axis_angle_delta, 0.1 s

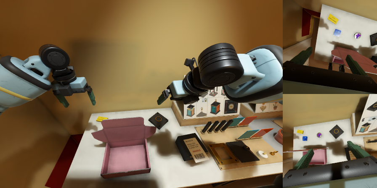R 450 -176 1120, 47 12 -88, 12 -99 -7, 110. L 523 233 1080, 0 0 -100, 0 -100 0, 110. Base. Camera 172 -10 1380, 79 -9 -61, -12 -99 0

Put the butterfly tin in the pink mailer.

right position: -2.7 -2.3 -1.4; rotation: -0.37 0.76 -0.54 12.0
left position: 0.0 0.0 0.0
base: 0.0 0.0 0.0
